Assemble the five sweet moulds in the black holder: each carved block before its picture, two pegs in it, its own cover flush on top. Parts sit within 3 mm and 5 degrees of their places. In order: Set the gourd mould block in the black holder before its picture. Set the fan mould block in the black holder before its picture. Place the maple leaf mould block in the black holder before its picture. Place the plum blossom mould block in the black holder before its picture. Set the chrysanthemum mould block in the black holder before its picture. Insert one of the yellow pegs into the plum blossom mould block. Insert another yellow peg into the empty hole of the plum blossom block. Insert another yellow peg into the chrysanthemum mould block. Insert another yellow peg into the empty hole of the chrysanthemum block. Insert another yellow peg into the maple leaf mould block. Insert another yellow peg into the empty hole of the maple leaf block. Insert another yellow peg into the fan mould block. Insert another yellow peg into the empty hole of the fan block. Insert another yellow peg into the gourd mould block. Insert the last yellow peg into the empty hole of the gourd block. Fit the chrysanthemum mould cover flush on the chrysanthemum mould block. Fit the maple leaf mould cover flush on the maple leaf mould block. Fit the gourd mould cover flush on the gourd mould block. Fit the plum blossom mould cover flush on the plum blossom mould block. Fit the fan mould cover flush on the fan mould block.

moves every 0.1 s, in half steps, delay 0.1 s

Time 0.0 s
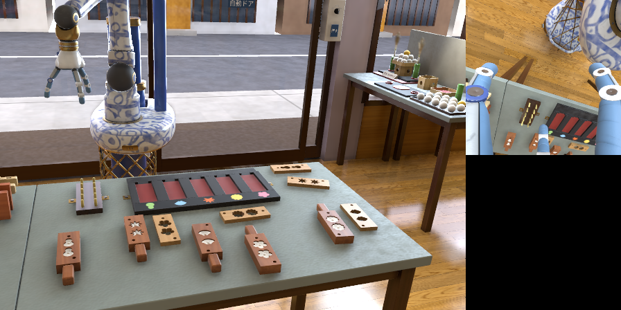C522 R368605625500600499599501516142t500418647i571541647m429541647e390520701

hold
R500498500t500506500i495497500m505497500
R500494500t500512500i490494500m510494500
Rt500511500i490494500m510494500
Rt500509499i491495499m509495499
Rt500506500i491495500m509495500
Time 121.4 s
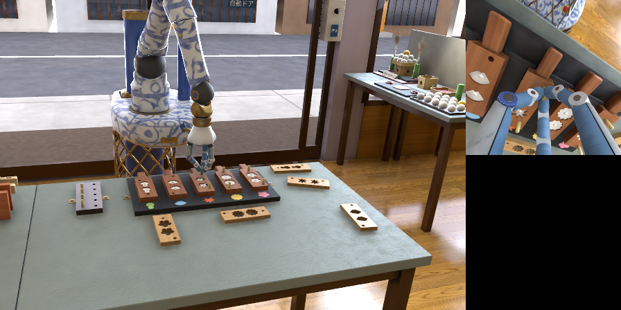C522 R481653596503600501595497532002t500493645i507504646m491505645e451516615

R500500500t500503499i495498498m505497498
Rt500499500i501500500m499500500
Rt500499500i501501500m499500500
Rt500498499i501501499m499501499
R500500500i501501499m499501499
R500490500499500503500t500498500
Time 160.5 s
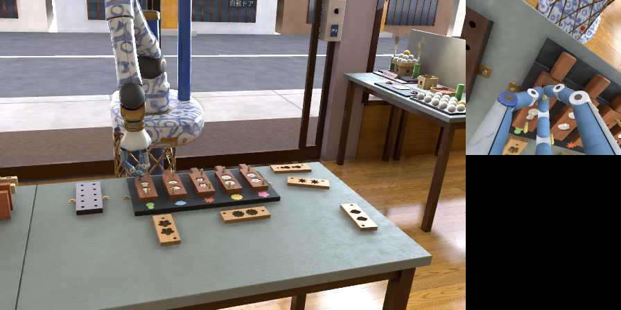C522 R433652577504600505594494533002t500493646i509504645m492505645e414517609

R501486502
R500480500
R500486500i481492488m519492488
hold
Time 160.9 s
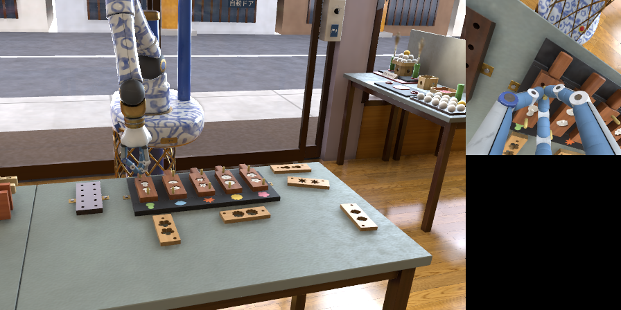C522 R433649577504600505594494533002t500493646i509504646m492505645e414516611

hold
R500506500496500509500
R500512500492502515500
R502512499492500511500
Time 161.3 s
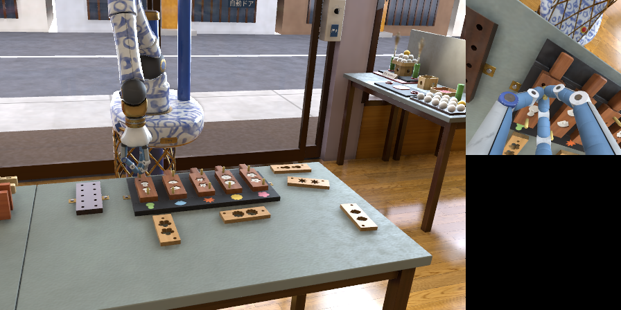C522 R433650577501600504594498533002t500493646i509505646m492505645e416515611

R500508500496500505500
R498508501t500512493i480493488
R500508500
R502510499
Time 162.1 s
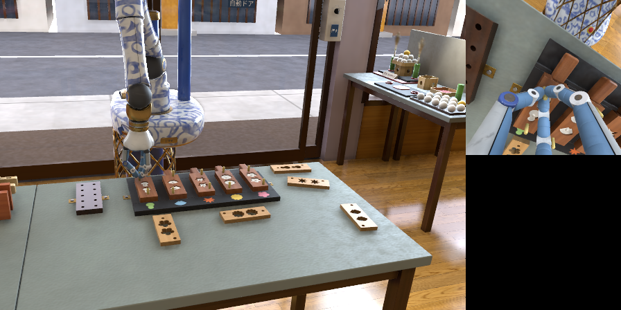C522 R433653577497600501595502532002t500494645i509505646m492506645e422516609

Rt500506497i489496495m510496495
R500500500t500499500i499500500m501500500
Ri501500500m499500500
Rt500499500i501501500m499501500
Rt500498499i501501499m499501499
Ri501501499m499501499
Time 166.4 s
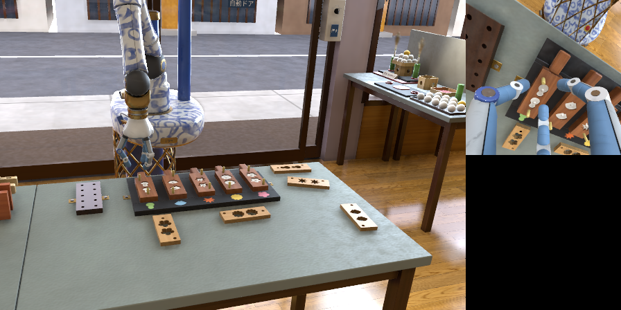C522 R434643578500600500595500532053t500465647i531517647m471517647e418511618

Ri510506500
hold
hold
R507500496
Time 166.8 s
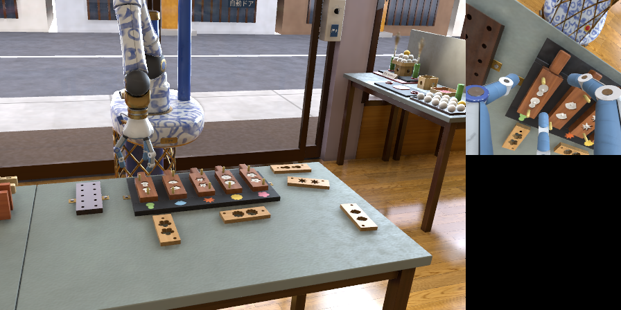C522 R434643577500600500595500532083t500450647i543525647m457525647e418511618

R519500493
R540502482500506500500
R564504471500514500500
R582504462500528500500
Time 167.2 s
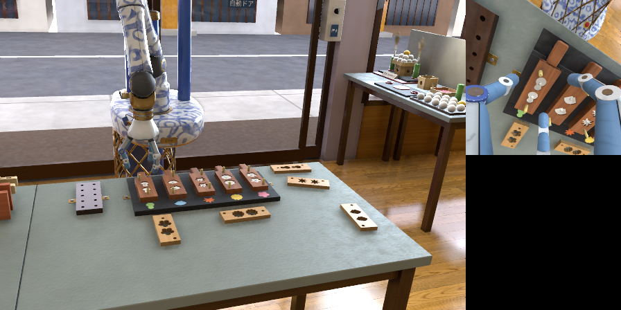C522 R439644575500600500596500530084t500450647i543525647m457525647e420512616

R593506458498542501500
R599506456498552501500
R600506455497560499500
R600506455499564498500
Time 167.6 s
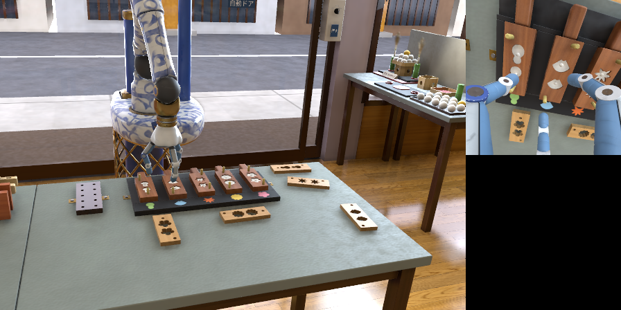C522 R459645566499600500600501498084t500450647i543525647m457525647e432516609

R597506457499564498500
R599508456498566501500
R599508456498566501500
R599508456497564499500
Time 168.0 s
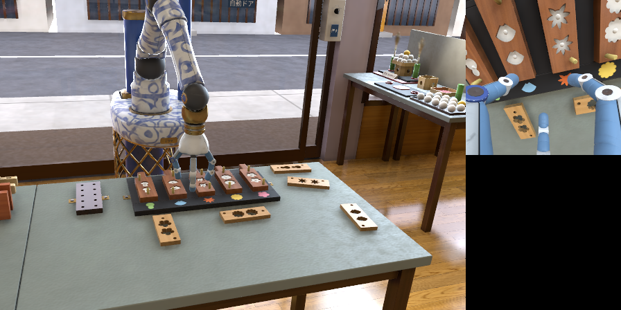C522 R480647557499600500588501452084t500450647i543525647m457525647e447524604

R599510456497564499500
R599512456499562498500
R597514457499560498500
R592516457497552499500
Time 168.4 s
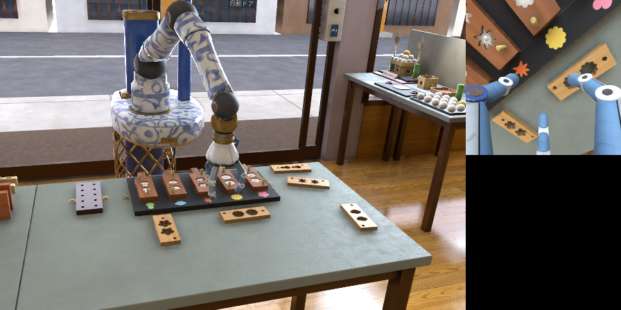C522 R501649548500600501558501418084t500450647i543525647m457525647e462535601

R585518460497538499500
R565518469497524499500
R539516480499512498500
R518512491
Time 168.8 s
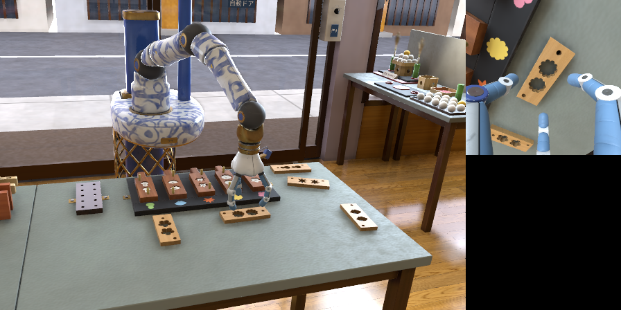C522 R517652541499600500535501406084t500450647i543525647m457525647e473550598

R505508497
R501504497
R499502498
hold
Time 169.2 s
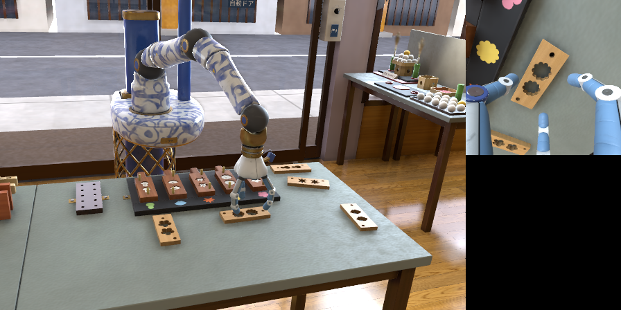C522 R519654540500600500535500406084t500450647i543525647m457525647e475554598

hold
hold
R498508501
R499520503
R499534503
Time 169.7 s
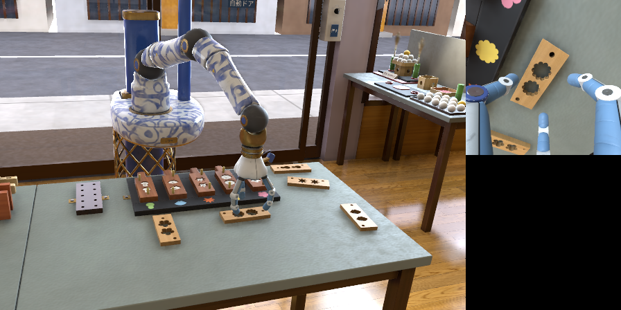C522 R519655540500600500535500406084t500450647i543525647m457525647e475554598

R501542502
R501536502
R501524502
R500510500
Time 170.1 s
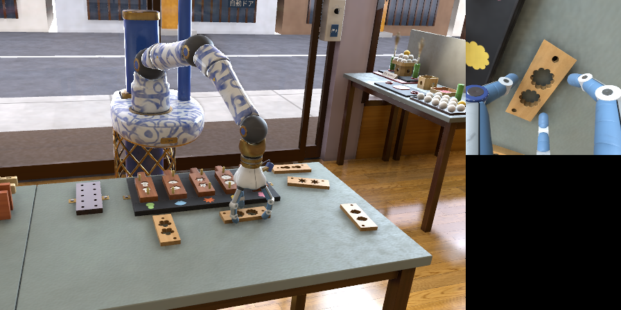C522 R519662541500600500535500406084t500450647i543525647m457525647e476559596

hold
hold
R500504500t500506500i495497500m504497500
Rt500511500i490495500m509494500
R498504501t500512500i489494500m510494500
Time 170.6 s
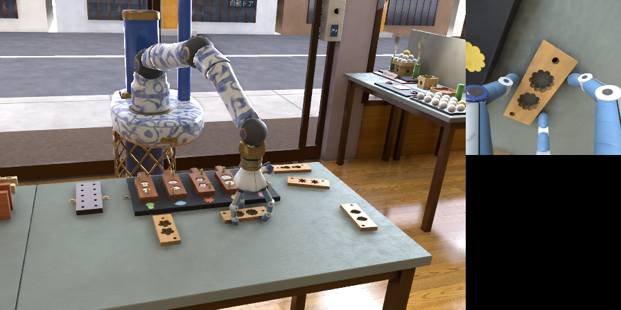C522 R519664540500600500535500406083t500451647i543524647m457525647e476559596

Rt500511500i489494500m511494500
R498506501501500502500t500502499i498498499m502499499
Rt500506498i495496498m504496498
Rt500509497i491493497m508493497
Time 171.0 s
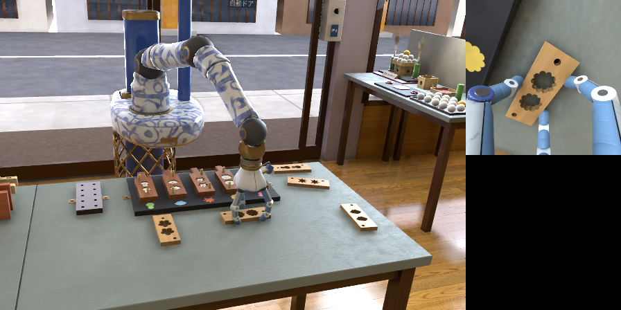C522 R519663540500600500535500406069t500458648i537522647m464522647e476559596

R498502501t500510498i490492498
R498492501t500511498i490491498m508492499
R498478501i493492499
R499456503i496492499m505492499
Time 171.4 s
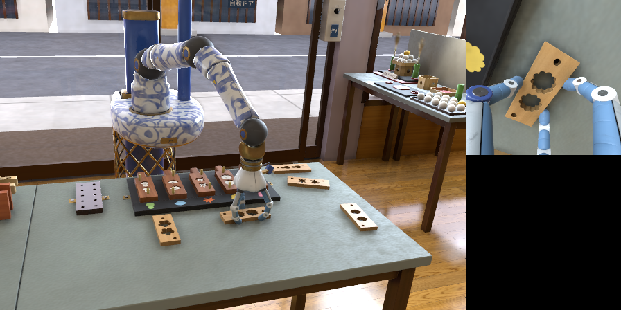C522 R519663541500600500535500406064t500458647i532521646m467521646e476559596

R497442508500496500500
R496440522500486500500i497491499m504491499
R493450538500474500500
R490464550500456500500
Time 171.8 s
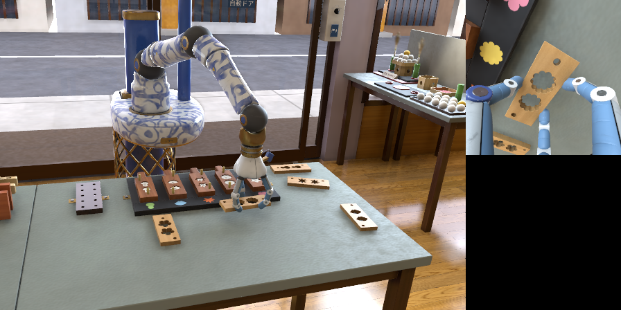C522 R518653543500600500539500408064t500458647i533521646m467521646e474550599

R487476558501442502500m502491499
R487486561501434502500
R487492561503430501500
R488496563503428501500i498491499
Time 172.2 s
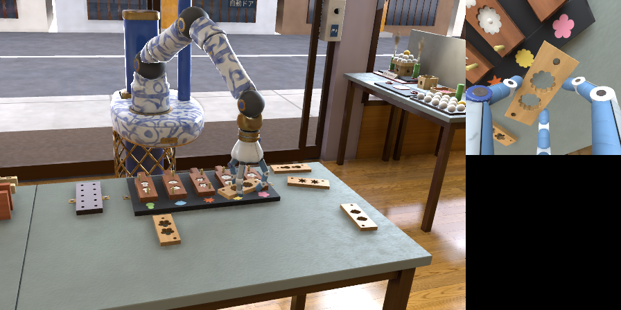C522 R516647554500600499571499430064t500457647i533520646m467520646e470538604

R488498563502428499500
R486500564502430499500
R486500564501430502500
R486500564501430502500
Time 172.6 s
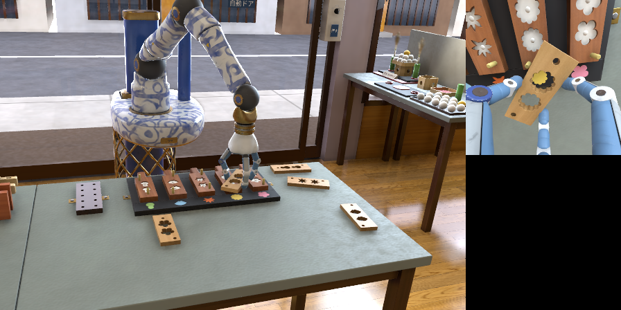C522 R513647567501600499597499474064t500457647i533520646m467520646e465530607

R488500563501436502500
R487500561502448499500
R487502561503460501500
R489502548501478502500
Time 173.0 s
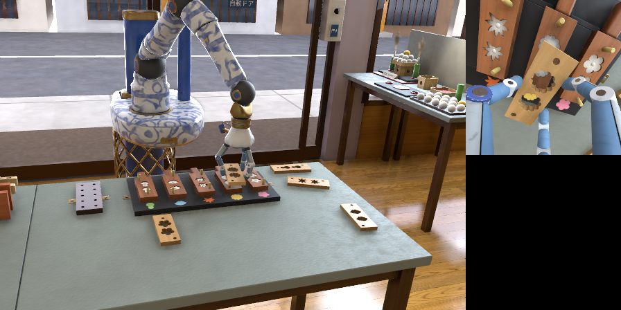C522 R510647581500600499598500521064t500457647i533520646m467520646e462525611

R494502532500490500500
R498500517
R497502508
hold
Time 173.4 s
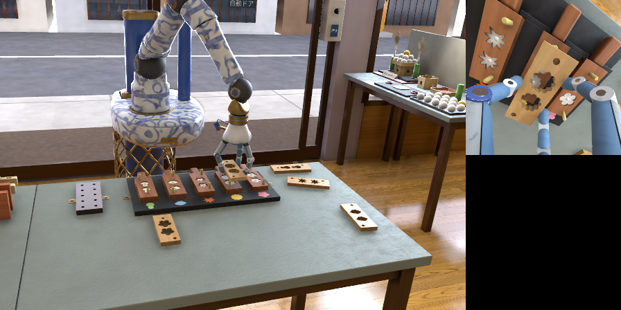C522 R509648588500600499595500532064t500457647i533520646m467520646e462522613

hold
hold
R495502503
R490506507
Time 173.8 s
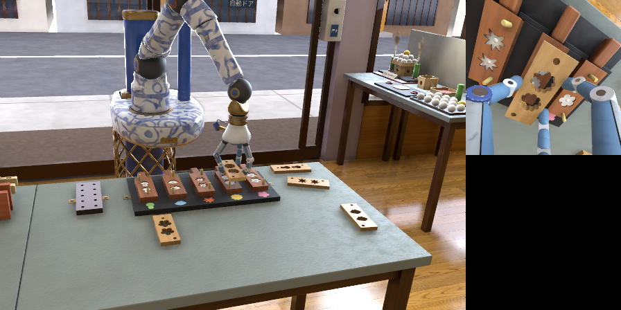C522 R508648589500600500595500531064t500457647i533520646m467520646e462522613

R488508508
R488510508502502499500
R494508505
R496508502
